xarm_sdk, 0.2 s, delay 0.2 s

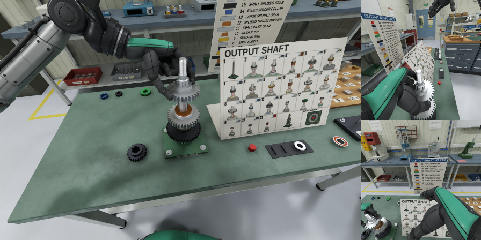R 502 -258 461, 0 61 -79, 100 0 0, 96, tips 15 -12 123, 21 106 124, 4 106 125, -13 107 122, -28 104 102. L 462 47 240, -30 -49 -82, -71 69 -15, 35, tips 17 -14 124, 15 -83 125, 6 -45 63, -10 -43 56, -22 -42 51. Base. Camera 192 10 432, 66 9 -75, 11 -99 -3
right.set_servo_cartesian([501.7, -258.3, 461.0, 179.7, -37.9, 90.3])
right.set_gripper_position(850)
right.move_thumb(15.0, -12.0, 123.1)
right.move_index(21.1, 105.6, 124.2)
right.move_middle(4.0, 106.2, 125.3)
right.move_ring(-12.5, 106.7, 121.6)
right.move_little(-28.1, 104.4, 102.2)
left.set_servo_cartesian([462.4, 46.5, 240.5, -169.4, -33.8, -140.2])
left.set_gripper_position(312)
left.move_thumb(16.5, -13.8, 124.4)
left.move_index(15.1, -82.6, 125.4)
left.move_middle(6.4, -45.4, 62.5)
left.move_ring(-10.3, -42.8, 55.6)
left.move_little(-22.1, -41.9, 50.6)
base.move(0.0, 0.0, 0.0)

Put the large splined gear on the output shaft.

right.set_servo_cartesian([501.7, -258.4, 461.0, 179.7, -37.9, 90.3])
right.move_thumb(14.9, -11.9, 123.1)
left.set_servo_cartesian([462.7, 47.1, 194.5, -169.3, -33.8, -140.2])
left.set_gripper_position(179)
left.move_thumb(18.4, -47.3, 116.3)
left.move_index(18.7, -48.6, 118.2)
left.move_middle(6.4, -45.5, 62.4)
left.move_ring(-10.6, -42.2, 56.0)
left.move_little(-21.7, -41.9, 50.5)
base.move(0.0, 0.1, 0.0)
